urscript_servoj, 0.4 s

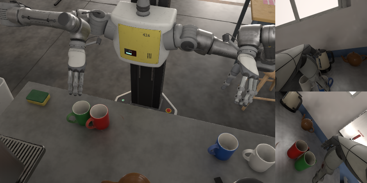R joints 91 78 -54 138 -109 81 -120, 476 -162 188, 30 -10 -95, 89 39 25, 104, tips 9 -11 133, 25 113 134, 7 113 136, -11 113 132. L joints -8 77 60 126 -99 80 -128, 434 429 274, 51 -28 -81, -84 -38 -39, 104, tips 9 10 133, 25 -112 135, 7 -113 135, -11 -113 131. Torso joints 590. Camera 1032 257 893, -63 -18 -76, -28 96 0
servoj([1.5863, 1.3537, -0.9368, 2.4063, -1.9017, 1.4066, -2.1011]) # right
rq_move(0) # right
set_thumb([0.009, -0.011, 0.133]) # right
set_index([0.025, 0.113, 0.134]) # right
set_middle([0.007, 0.113, 0.136]) # right
set_ring([-0.011, 0.113, 0.132]) # right
servoj([-0.1452, 1.3485, 1.0445, 2.1941, -1.7361, 1.3933, -2.2335]) # left
rq_move(0) # left
set_thumb([0.009, 0.010, 0.133]) # left
set_index([0.025, -0.112, 0.135]) # left
set_middle([0.007, -0.113, 0.135]) # left
set_ring([-0.011, -0.113, 0.131]) # left
set_torso([0.590])

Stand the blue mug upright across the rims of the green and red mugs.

servoj([1.5894, 1.6219, -0.8716, 2.4838, -1.7773, 1.4978, -2.0487]) # right
set_thumb([0.009, -0.010, 0.133]) # right
servoj([-0.1699, 1.5121, 0.8504, 2.1276, -1.8312, 1.3443, -2.3709]) # left
